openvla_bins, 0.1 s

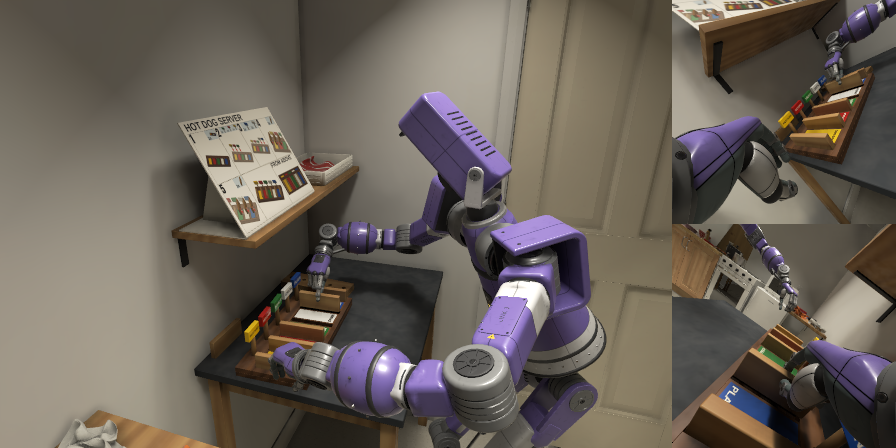R -56 241 1453, -6 100 5, -29 3 -96, 0, tips 19 60 115, 23 84 126, 5 41 64, -10 38 58. L -102 354 979, -18 79 59, 55 58 -61, 28, tips 14 -25 125, 21 -68 125, 4 -68 125, -13 -69 122. Base. Camera 792, -2 -94 -34

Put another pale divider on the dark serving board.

128 129 128 128 128 128 0 128 128 128 128 128 128 128 128 128 128 128 128 128 128 128 128 128 128 75 128 128 128 128 128 128 128 128 128 128 128 128 128 128 128
